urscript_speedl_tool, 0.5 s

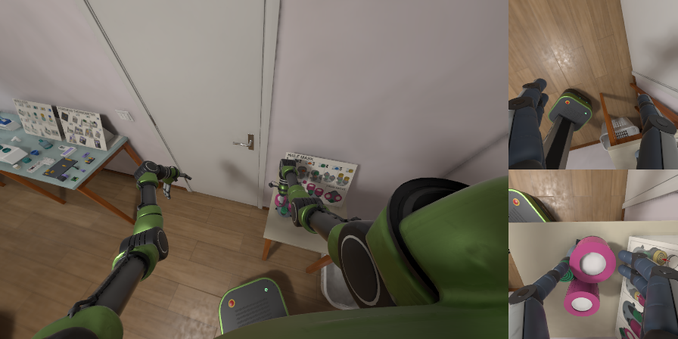R 164 923 504, 0 100 1, 17 -1 98, 71, tips 0 -45 146, 12 44 147, -12 44 146. L -418 802 505, -1 100 4, 63 -3 78, 126, tips 0 75 145, 12 -74 147, -12 -74 147. Base. Camera 1832, 0 79 62, 100 0 0

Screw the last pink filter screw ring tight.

speedl(in_tool([-0.003, 0.000, 0.000, 0.00, 0.00, -2.10]), a=5) # right
rq_move(112) # right
set_thumb([0.000, 0.000, 0.000]) # right
set_index([0.000, 0.000, 0.000]) # right
set_middle([0.000, 0.000, 0.000]) # right
speedl(in_tool([0.000, 0.000, 0.000, 0.00, 0.00, 0.00]), a=5) # left
rq_move(0) # left
set_thumb([0.000, 0.000, 0.000]) # left
set_index([0.000, 0.000, 0.000]) # left
set_middle([0.000, 0.000, 0.000]) # left
set_base([0.000, 0.000, 0.000])
